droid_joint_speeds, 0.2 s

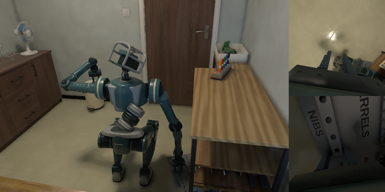R joints -13 29 -47 34 -112 10 -34, 40 -394 20, 0 0 -100, 33 -94 0, 43. L joints 74 89 -41 126 -74 113 60, 301 383 736, 8 2 -100, 34 -94 1, 36. Torso joints 23. Base. Camera -1356 -453 1486, 87 20 -45, 20 -98 -5

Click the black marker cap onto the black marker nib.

[-0.17, 0.07, 0.22, 0.31, -0.94, 0.08, 0.80, 0.60, 0.00, 0.02, 0.00, -0.01, 0.00, -0.02, -0.02, 0.67, -0.003, 0.000, 0.000, 0.00]
